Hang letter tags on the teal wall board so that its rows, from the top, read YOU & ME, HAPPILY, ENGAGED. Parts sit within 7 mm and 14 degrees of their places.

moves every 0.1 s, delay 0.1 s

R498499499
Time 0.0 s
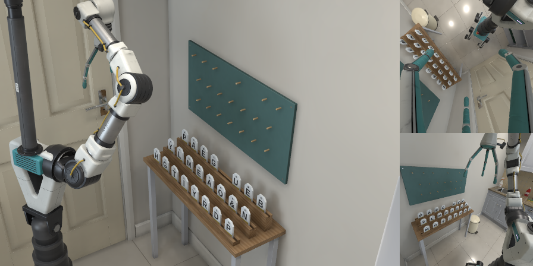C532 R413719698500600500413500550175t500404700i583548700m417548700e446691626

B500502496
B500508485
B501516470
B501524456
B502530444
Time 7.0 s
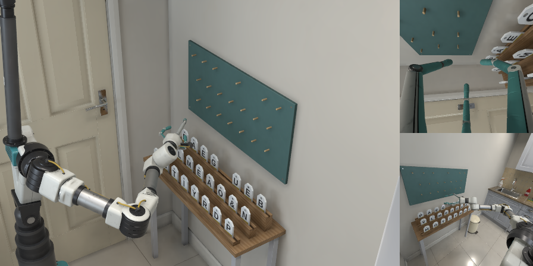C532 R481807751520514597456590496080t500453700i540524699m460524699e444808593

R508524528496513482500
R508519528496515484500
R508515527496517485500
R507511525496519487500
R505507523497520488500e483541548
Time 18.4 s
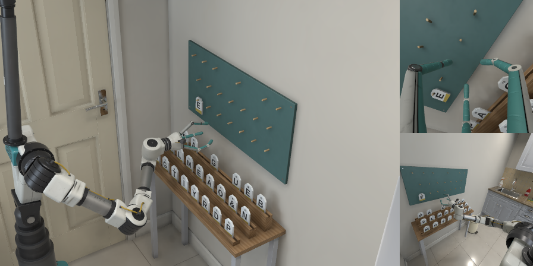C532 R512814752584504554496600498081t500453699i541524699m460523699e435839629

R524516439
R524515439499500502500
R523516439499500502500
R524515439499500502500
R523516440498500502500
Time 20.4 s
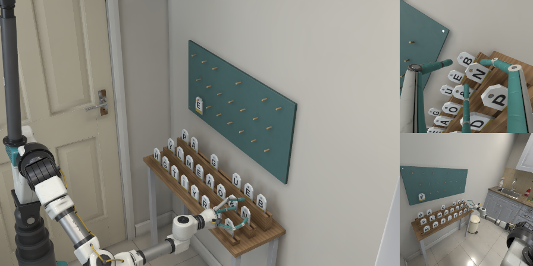C532 R547854666583512554490599493081t500453699i541524699m460523699e412844577

hold
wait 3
R499496501
hold
hold
hold
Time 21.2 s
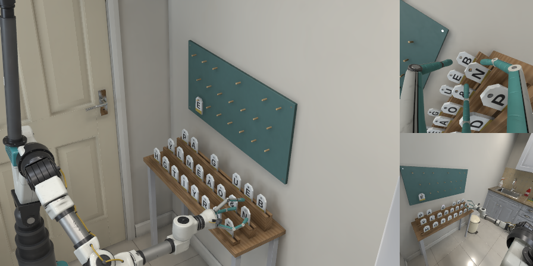C532 R548854666584512553490599493081t500453699i541524699m460523699e412844577

R505500505
R511502509
R514504512
R512503510
R506501506
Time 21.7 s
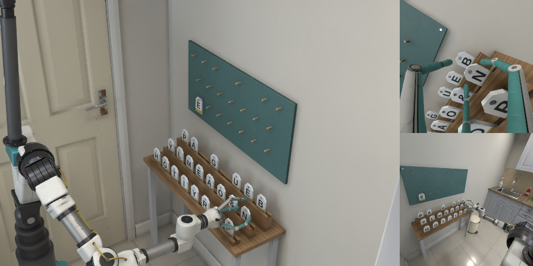C532 R552855669584512554490599493081t500453699i541524699m460523699e415846583

hold
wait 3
R499498500
R499498499
hold
hold
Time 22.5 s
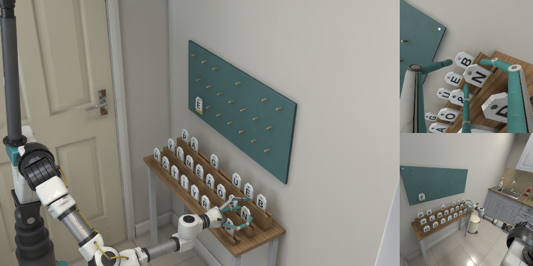C532 R553856669584512554490599493081t500453699i541524699m460523699e415846584

hold
Rt500503500i498499500m502499500
Rt500508500i493496500m507496500
Rt500501500i498499500m502499500
Rt500511498i485491498m515491498
Rt500502500i498499500m502499500
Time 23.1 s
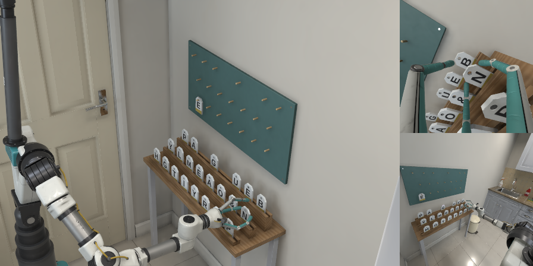C532 R553856669584512554490599493066t500460699i534520699m466520699e415846584

Rt500504501m503498501
Rt500508499i487494498m513494498
Rt500524494i468482491m532482491
Rt500531490i456476484m542477483
Rt500490503i498505501m501506501
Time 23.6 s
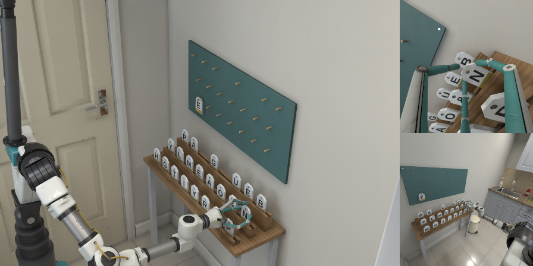C532 R553856669584512554490599493044t500481695i532510698m469509698e415846584

Rt500479506i500508502m499508502
Rt500478506i499508502m499510502
Rt500495501i497505500m502507500
Rt500502499i496504499m504505499
Rt500503499i496502499
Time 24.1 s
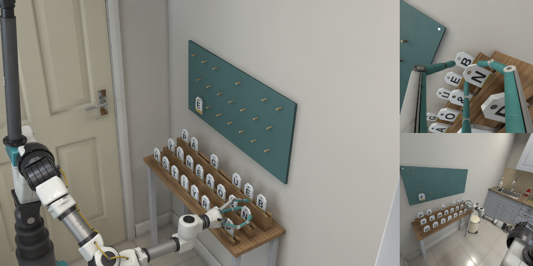C532 R553855669584512554490599493063t500463700i533520700m467521700e415846584

Ri495501499m505501499
R499497500i495500499m505500499
R499492500i495499499m505499499
R499483500i494498499m506498499
R499467501
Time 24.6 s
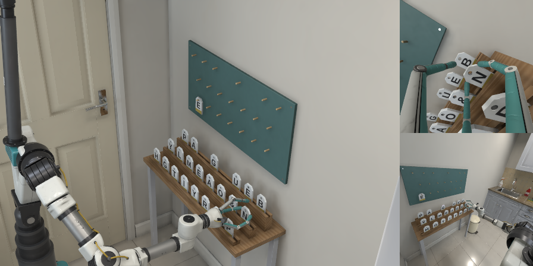C532 R553854669584512553490599493062t500464699i533521700m467521700e416844582

R498453502i493497500m507497500
R497441503m507497500
R495436506i493497499m508496499
R491438516i492497499e521447484
R486445527e519460495
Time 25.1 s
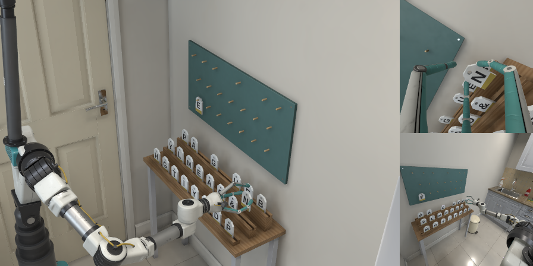C532 R552830671584512553490599494060t500464699i532518700m467518700e426821571

R480457542500500499500i492497498m509497499e518477507
R476466551i491498498e518490517
R473476559501500498500i491498498e517502526
R471481562m510498498e516510532
R470485563502499498500i491498498e516515537
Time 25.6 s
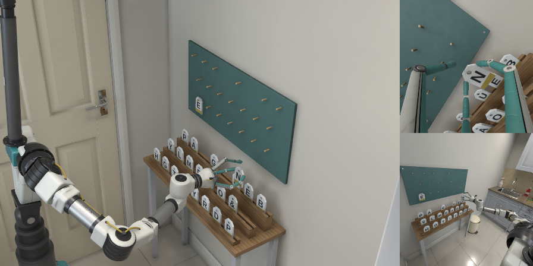C532 R544817690584510553491599494060t500464699i532517700m467517700e432815575

R471486563502500498500i490499498
R471487562502500497500m510498498
R471486562501500497500m511499498
R470487562501500497500i489498498
R471486563502500497500
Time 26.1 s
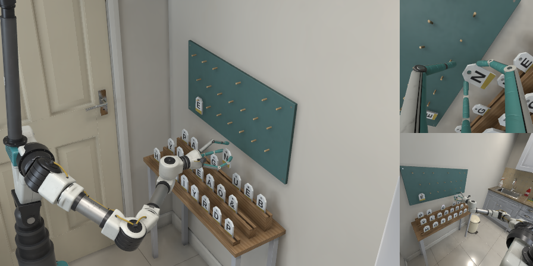C532 R531811718584506554495600496059t500464699i532518699m468517700e439822594

R471487563i488498498m511499498
R471486562502500498500m512499498
R470486562501500498500
R470487562501500498500i487499499
R471486562
